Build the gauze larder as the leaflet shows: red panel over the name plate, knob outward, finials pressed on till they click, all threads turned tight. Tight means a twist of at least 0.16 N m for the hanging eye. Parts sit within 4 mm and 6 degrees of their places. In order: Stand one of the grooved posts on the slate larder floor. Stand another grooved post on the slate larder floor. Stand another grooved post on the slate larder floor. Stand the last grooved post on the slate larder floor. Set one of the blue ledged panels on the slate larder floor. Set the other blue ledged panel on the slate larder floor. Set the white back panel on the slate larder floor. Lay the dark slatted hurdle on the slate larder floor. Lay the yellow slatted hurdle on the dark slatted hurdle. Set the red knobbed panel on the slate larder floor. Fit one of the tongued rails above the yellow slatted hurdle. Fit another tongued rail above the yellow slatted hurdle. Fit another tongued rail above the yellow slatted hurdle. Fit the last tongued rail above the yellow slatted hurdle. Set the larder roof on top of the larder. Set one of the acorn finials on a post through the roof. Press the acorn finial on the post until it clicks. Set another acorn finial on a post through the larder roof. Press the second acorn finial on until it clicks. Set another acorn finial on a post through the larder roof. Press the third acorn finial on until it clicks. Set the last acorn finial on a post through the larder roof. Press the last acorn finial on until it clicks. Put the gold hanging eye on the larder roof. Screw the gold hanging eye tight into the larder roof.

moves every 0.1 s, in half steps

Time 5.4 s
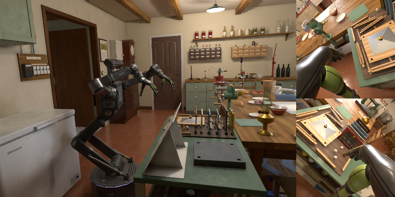C510 R498564623500600500600500497096t515488623i521606624m504606625r487607622l472604602e412540586 L541565703500600500400500504096t515512623i521394624m504394625r487393622l472396602e495540775

R498498504 L498498504
Rm500498500
Ri498500500m500481499r500489501l500498501
Ri496500500m500456485r500458494l502476507 L497498501
R497496501i495500500m502445462r502437467l506446496
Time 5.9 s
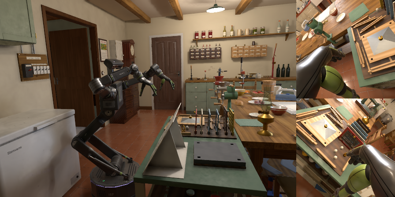C510 R498564623500600500600500497086t515488623i518605624m504572617r487577620l473589608e412540586 L541565703500600500400500504096t515512623i521394624m504394625r487393622l472396602e495540775

Rm502459456r503449447l507439468
Ri498500500m502482469r502476457l505461455
Rl501488464
Rm500499494r500500496l500500486
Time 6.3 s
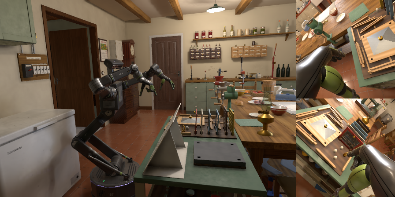C510 R498564623500600500600500497071t515488623i516605624m506544579r490539571l479538566e412540586 L541565703500600500400500504096t515512623i521394624m504394625r487393622l472396602e495540775

Rt500501500i500499500m500500495r500501495l500501494
R499484502t500512501i500489501
R499462502t500514501i500488501
R498450504t500515501i500485501
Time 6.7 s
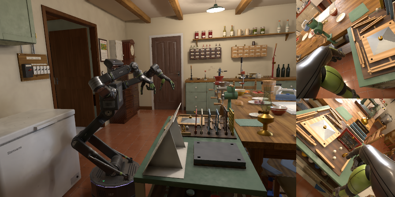C510 R498559623500600500600500497054t515500624i516594625m506544574r490540567l478539560e412537587 L541565703500600500400500504096t515512623i521394624m504394625r487393622l472396602e495540775

R498452504t500513500i500486500
R498468504t500513500i500487500
R496484503t500513500i500488500
R497496501t500512500i500490500
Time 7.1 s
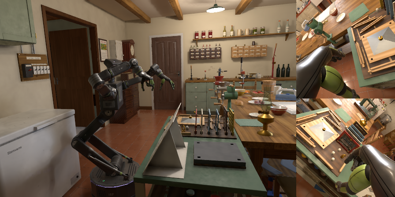C510 R498554623500600500600500497030t515515624i516577625m506544574r490540567l478539560e411532589 L541565703500600500400500504096t515512623i521394624m504394625r487393622l472396602e495540775

Rt500504500i500495500r500500499l501500499
Rt501515497i501484497m500500497r500500497l501501498
Rt500502500i499498500m500500501r500501500l501500500
R498496504t500509498i500490498m500500499r500500499l500500499
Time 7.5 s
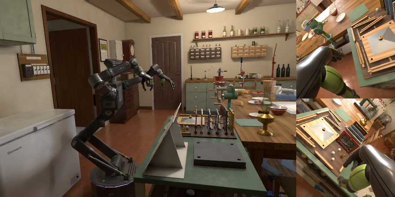C510 R498554623500600500600500497015t516525624i516568625m506543573r490540565l479539559e411532589 L541565703500600500400500504096t515512623i521394624m504394625r487393622l472396602e495540775

R497494505t499495501i499506501m500500502r500500501l500500501
hold
hold
hold
hold
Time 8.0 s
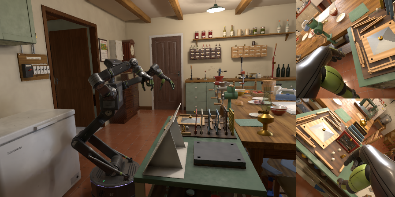C510 R498554624500600500600500497021t515521624i515572625m506543574r490540566l479539560e411532589 L541565703500600500400500504096t515512623i521394624m504394625r487393622l472396602e495540775

B501500499
B507498496
B517494491
B529490485
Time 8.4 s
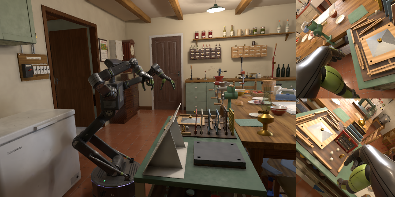C510 R499553621501600500600499495021t515521624i515572625m506543574r490540566l479539560e413532588 L543564700500600500400500506096t515512623i521394624m504394625r487393622l472396602e499540773

B540486480
B548483475
B553480472
B556479470
